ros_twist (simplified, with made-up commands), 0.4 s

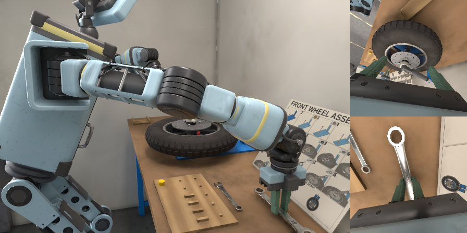R 594 -469 24, 0 0 -100, 100 -1 0, 19. L 427 218 260, 24 -44 -86, 88 48 0, 110. Base. Camera 158 -994 449, 25 94 -25, 97 -26 -2

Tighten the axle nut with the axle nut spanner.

right_twist: {linear: {x: -0.028, y: 0.151, z: 0.094}, angular: {x: 0.00, y: 0.02, z: 1.32}}
right_gripper: {position: 0.000}
left_twist: {linear: {x: 0.000, y: 0.000, z: 0.000}, angular: {x: 0.00, y: 0.00, z: 0.00}}
left_gripper: {position: 0.110}
cmd_vel: {linear: {x: 0.000, y: 0.000}, angular: {z: 0.000}}
